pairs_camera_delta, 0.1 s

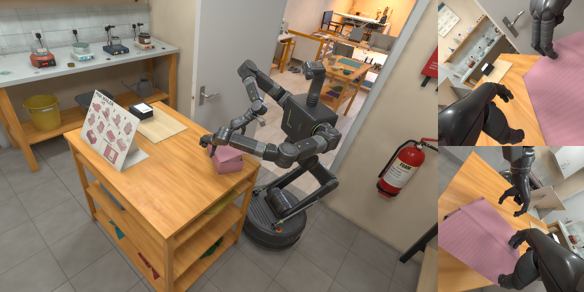R 94 -57 1467, -18 67 72, -93 12 -34, 65, tips 15 7 124, 24 87 125, 7 86 125, -10 41 66, -21 39 60. L -61 23 1376, -25 73 64, 45 67 -59, 67, tips 15 -5 124, 24 -87 125, 6 -87 125, -10 -40 66, -21 -39 60. Base. Camera 1807, 11 -79 -60

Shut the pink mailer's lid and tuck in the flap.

R: position x=+2 y=+5 z=-9 rotation rx=-3.7 ry=-2.7 rz=+2.8 grip=-1 thumb thumb_x=+0 thumb_y=+0 thumb_z=+0 index index_x=+0 index_y=+0 index_z=+1 middle middle_x=+0 middle_y=+0 middle_z=+0 ring ring_x=+0 ring_y=+0 ring_z=-1 little little_x=+0 little_y=+0 little_z=+0 | L: position x=+0 y=+10 z=+7 rotation rx=+6.8 ry=-6.5 rz=+1.8 grip=-14 thumb thumb_x=+0 thumb_y=-8 thumb_z=+0 index index_x=+0 index_y=+4 index_z=+0 middle middle_x=+0 middle_y=+4 middle_z=+0 ring ring_x=+0 ring_y=+0 ring_z=-1 little little_x=+0 little_y=+0 little_z=-1 | base forward=+0 left=+0 turn_left=+0.0
